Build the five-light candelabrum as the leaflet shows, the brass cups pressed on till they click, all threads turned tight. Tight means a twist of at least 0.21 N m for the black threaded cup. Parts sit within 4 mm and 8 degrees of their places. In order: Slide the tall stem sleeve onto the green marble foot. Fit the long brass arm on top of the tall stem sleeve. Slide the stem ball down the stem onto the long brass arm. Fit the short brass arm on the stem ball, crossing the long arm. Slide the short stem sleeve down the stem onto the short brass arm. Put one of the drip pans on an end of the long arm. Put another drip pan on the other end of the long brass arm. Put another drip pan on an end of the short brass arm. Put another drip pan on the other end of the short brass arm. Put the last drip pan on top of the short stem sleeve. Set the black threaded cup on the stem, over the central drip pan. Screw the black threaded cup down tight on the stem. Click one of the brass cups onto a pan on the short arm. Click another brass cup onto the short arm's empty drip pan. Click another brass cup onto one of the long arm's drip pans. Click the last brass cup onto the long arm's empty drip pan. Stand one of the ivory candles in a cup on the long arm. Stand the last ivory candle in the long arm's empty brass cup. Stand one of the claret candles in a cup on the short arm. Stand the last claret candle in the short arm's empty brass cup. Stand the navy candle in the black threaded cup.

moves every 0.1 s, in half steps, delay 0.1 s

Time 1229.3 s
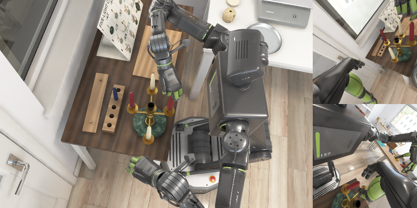C566 R527765384503600500541499409036t515521624i524572625m506572625r490541563l479539556e519747473 L505762301500600501576500435096t515512623i521394624m504394625r487393622l472396602e567762249

R445520554500506500500
R436550553502504501500r500500502
R434562549502504501500
R436560547500506503500
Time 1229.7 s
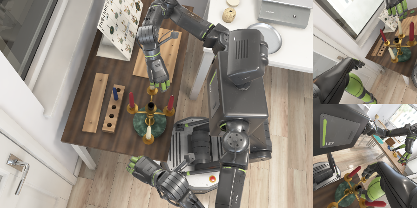C566 R514773395503600500538499407036t515521624i524572625m506572626r490540566l479539559e522755481 L505762302500600501576500434096t515512623i521394624m504394625r487393622l472396602e567762249

R436560547500506503500e520532530
R434560549500506503500l500500501
R433560550
R434560549499504502500
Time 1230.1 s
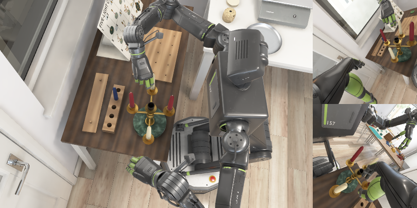C566 R499787406501600500534499406036t515521624i524572625m506572626r490540566l479539560e526763486 L505762301500600501576500435096t515512623i521394624m504394625r487393622l472396602e567762249

R432560542499506502500
R428560534502506501500
R423560520502506501500
R420558511500506503500e477512468
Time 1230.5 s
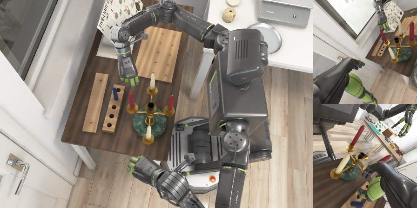C566 R482801413501600500530499405036t515521624i524572625m506572626r490540566l479539560e525769484 L505762302500600501576500435096t515512623i521394624m504394625r487393622l472396602e567762249

R419556505500504503500
R422552505500504503500
R446548502500504503500
R472538501
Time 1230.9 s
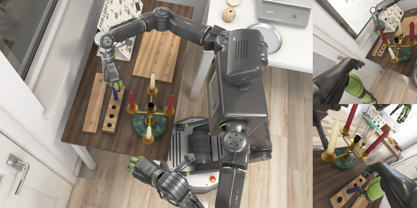C566 R467812414501600500527500404036t515521624i524572625m506572626r490540566l479539560e520771477 L505762301500600501576500435096t515512623i521394624m504394625r487393622l472396602e567762249

R489522502
hold
hold
hold
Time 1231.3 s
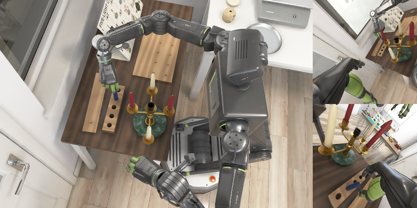C566 R465816414500600500527500404036t515521624i524572625m506572626r490540566l479539560e519773474 L505762301500600501576500435096t515512623i521394624m504394625r487393622l472396602e567762249

R502514501
R500534503
R500544503
R502546501
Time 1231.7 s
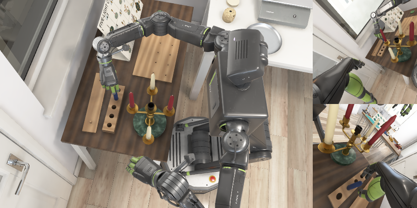C566 R464823414500600500527500404036t515521624i524572625m506572626r490540566l479539560e519776473 L505762301500600501576500435096t515512623i521394624m504394625r487393622l472396602e567762249

R502544501
R502536501
R502518501
R502504501
